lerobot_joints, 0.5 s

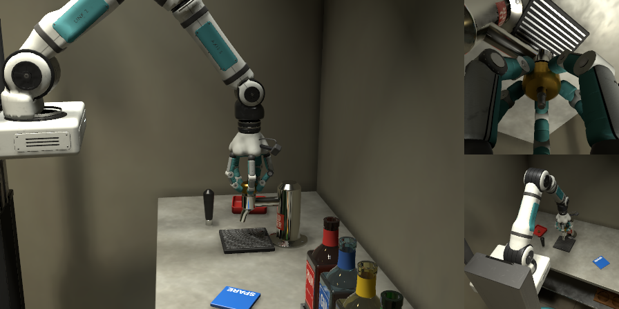R joints 4 40 104 0 36 -160, 589 -33 162, 0 0 -100, -92 40 0, 37, tips 0 -26 147, 25 -8 147, 16 21 146, -16 22 147, -25 -8 146. Torso joints 786. Camera 264 -1392 623, 19 95 -26, 98 -20 0
{"j1.pos": 3.6, "j2.pos": 40.1, "j3.pos": 103.6, "j4.pos": -0.1, "j5.pos": 36.1, "j6.pos": -159.8, "grip.pos": 23, "thumb_x.pos": 0.0, "thumb_y.pos": -26.3, "thumb_z.pos": 146.9, "index_x.pos": 24.6, "index_y.pos": -8.2, "index_z.pos": 146.8, "middle_x.pos": 15.5, "middle_y.pos": 21.2, "middle_z.pos": 146.2, "ring_x.pos": -15.7, "ring_y.pos": 21.8, "ring_z.pos": 146.6, "little_x.pos": -25.0, "little_y.pos": -7.6, "little_z.pos": 146.3, "t1.pos": 785.7}

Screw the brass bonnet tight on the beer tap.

{"j1.pos": 3.8, "j2.pos": 40.0, "j3.pos": 103.6, "j4.pos": 0.5, "j5.pos": 36.2, "j6.pos": -103.3, "grip.pos": 13, "thumb_x.pos": 0.0, "thumb_y.pos": 1.7, "thumb_z.pos": 129.9, "index_x.pos": -9.8, "index_y.pos": 2.8, "index_z.pos": 123.1, "middle_x.pos": -5.5, "middle_y.pos": -6.8, "middle_z.pos": 123.2, "ring_x.pos": 5.3, "ring_y.pos": -7.2, "ring_z.pos": 122.6, "little_x.pos": 8.9, "little_y.pos": 1.8, "little_z.pos": 123.6, "t1.pos": 785.8}
